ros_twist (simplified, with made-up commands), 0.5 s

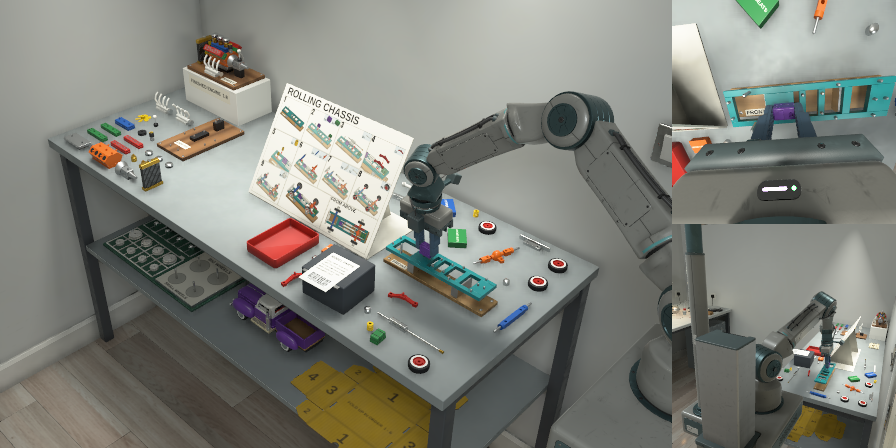R 678 -105 81, 0 -14 -99, -100 -1 0, 29. Base. Camera -196 1053 1134, 58 -58 -57, -71 -71 0

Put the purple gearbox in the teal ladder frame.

twist: {linear: {x: 0.000, y: -0.001, z: -0.019}, angular: {x: 0.00, y: 0.00, z: 0.00}}
gripper: {position: 0.023}
cmd_vel: {linear: {x: 0.000, y: 0.000}, angular: {z: 0.000}}
